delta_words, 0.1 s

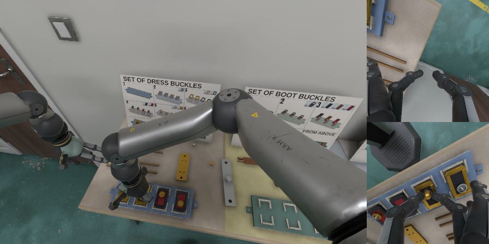R -157 672 224, -1 100 1, -85 -1 52, 14, tips 0 -17 145, 23 89 139, 0 15 146, -23 89 139. L -405 632 343, 0 100 1, -98 0 -19, 18, tips 0 19 145, 23 -101 131, 0 -17 147, -23 -100 131. Base. Head -3 49. Camera 716, 0 75 66, 100 0 0

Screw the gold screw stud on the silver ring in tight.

R right 0 ccw 27 open 5t500497500i500500501m500503500r500500500 L right 0 tipaway 0 open 1t500500500i500498498m500500500r500497497 B500500500
